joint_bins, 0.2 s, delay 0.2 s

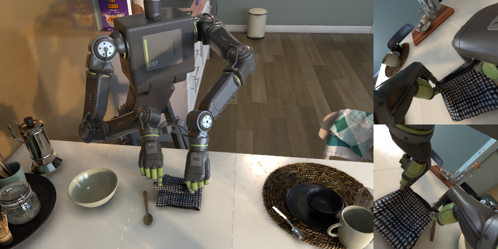R joints 16 24 -29 120 -11 -90 51, 490 -209 81, 23 -9 -97, 90 -35 25, 0, tips 16 35 125, 17 52 126, 6 45 63, -10 43 56, -22 42 51. L joints 87 -2 -109 63 -107 45 -137, 557 -120 72, -7 4 -100, -82 56 8, 0, tips 16 -37 125, 16 -56 127, 6 -45 63, -10 -43 56, -22 -41 51. Torso joints 385. Camera 1182 -426 814, -74 35 -58, 45 89 -4

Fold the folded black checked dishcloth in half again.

128 134 127 123 133 138 128 0 128 128 128 128 128 128 128 128 128 128 128 128 128 128 128 122 124 133 120 122 131 130 0 128 128 128 128 128 128 128 128 128 128 128 128 128 128 128 125
